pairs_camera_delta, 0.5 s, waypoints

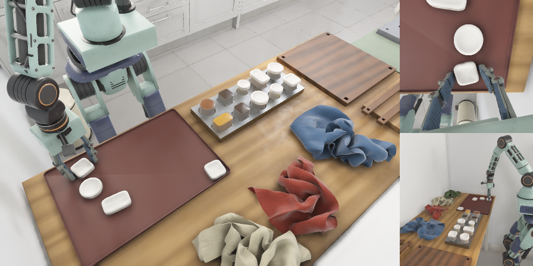R -335 89 741, -3 62 78, -63 60 -50, 63. Base. Camera 669, 2 -62 -78

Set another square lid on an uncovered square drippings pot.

position x=+0 y=+0 z=+0 rotation rx=-0.1 ry=+0.0 rz=+0.0 grip=-40
